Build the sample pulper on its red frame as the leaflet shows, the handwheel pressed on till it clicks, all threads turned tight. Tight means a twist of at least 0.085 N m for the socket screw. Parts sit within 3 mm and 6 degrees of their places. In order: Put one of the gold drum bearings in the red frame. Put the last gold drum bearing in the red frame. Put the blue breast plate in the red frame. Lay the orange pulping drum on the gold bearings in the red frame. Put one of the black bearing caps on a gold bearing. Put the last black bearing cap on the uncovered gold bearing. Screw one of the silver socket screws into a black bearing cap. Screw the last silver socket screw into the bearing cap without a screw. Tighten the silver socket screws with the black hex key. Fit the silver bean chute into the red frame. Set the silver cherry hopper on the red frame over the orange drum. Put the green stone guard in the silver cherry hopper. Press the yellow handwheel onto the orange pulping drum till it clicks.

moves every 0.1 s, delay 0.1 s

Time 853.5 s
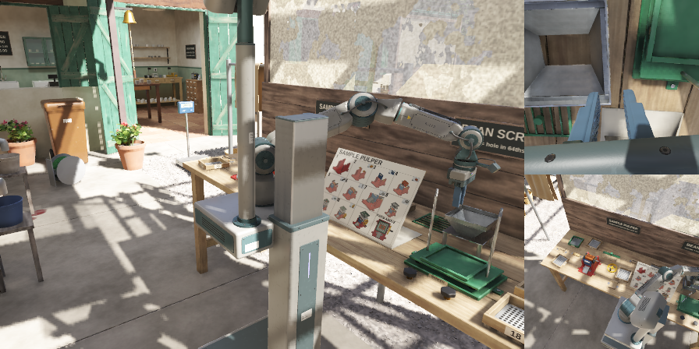C518 R672622539500600500428500430024e591545568

hold
hold
hold
R500499503500492500500
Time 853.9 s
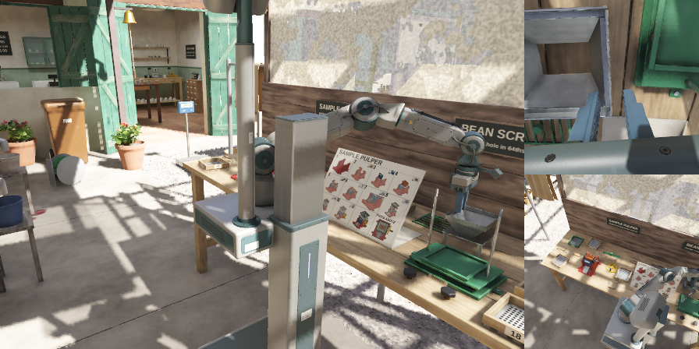C518 R673625538500600500428500431024e592547567

R500498507499482500500
R501497511499471500500
R501497514500464500500
R501498515500459500500
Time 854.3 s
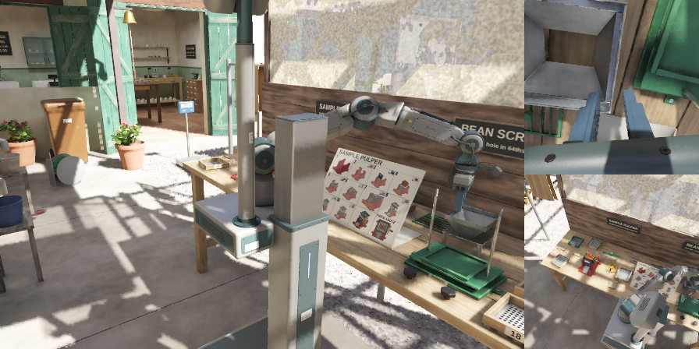C518 R673624540500600500446500416024e591546568

R500498515500457500500
R500500516500456500500
R501502516500456500500
R501502515499457500500
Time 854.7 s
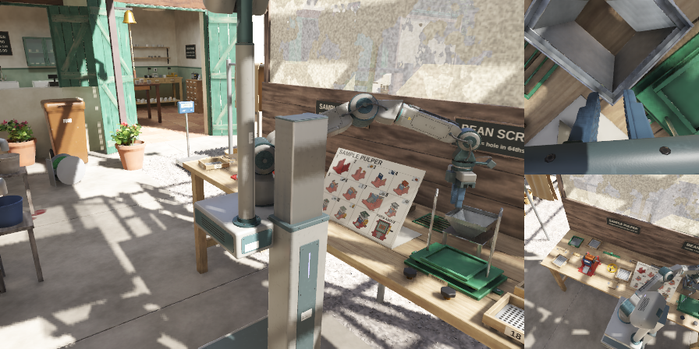C518 R673624547500600500504500400024e590544568

R501502515499460500500
R500502512500468500500
R500502509500476500500
R500500504500487500500
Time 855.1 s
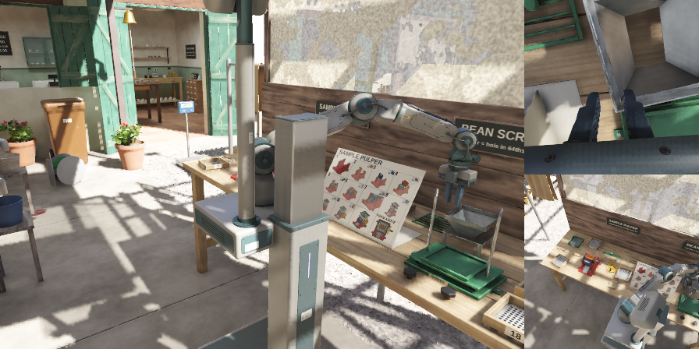C518 R674625553500600499556500417024e590543569

hold
hold
R500500500500500500500
R501501501
